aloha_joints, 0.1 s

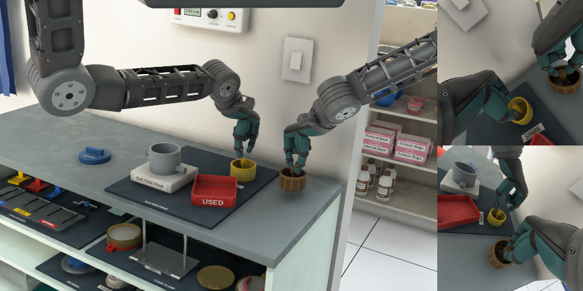R joints -41 63 -37 127 -36 -46 88, 188 -258 939, 1 0 -100, 100 9 1, 1, tips 15 35 124, 16 59 126, 6 45 63, -10 43 56. L joints 19 6 -77 89 5 -54 25, 297 -178 943, 0 0 -100, -57 82 1, 14, tips 15 -26 125, 15 -67 125, 6 -44 74, -10 -40 66. Torso joints 613. Base. Camera -750 298 1422, 86 -33 -38, -34 -94 4
[0.330, 0.105, -1.342, 1.555, 0.090, -0.937, 0.439, 0.15, 0.015, -0.026, 0.125, 0.015, -0.067, 0.125, 0.006, -0.044, 0.074, -0.010, -0.040, 0.066, -0.707, 1.102, -0.649, 2.215, -0.626, -0.805, 1.528, 0.01, 0.015, 0.035, 0.124, 0.016, 0.059, 0.126, 0.006, 0.045, 0.063, -0.010, 0.043, 0.056, 0.613, 0.000, 0.000, 0.000]

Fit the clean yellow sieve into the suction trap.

[0.328, 0.101, -1.341, 1.519, 0.090, -0.904, 0.436, 0.15, 0.015, -0.026, 0.125, 0.015, -0.068, 0.126, 0.005, -0.044, 0.075, -0.010, -0.040, 0.067, -0.708, 1.103, -0.649, 2.215, -0.626, -0.805, 1.529, 0.00, 0.016, 0.047, 0.120, 0.018, 0.047, 0.122, 0.006, 0.045, 0.063, -0.010, 0.042, 0.057, 0.613, 0.000, 0.000, 0.000]
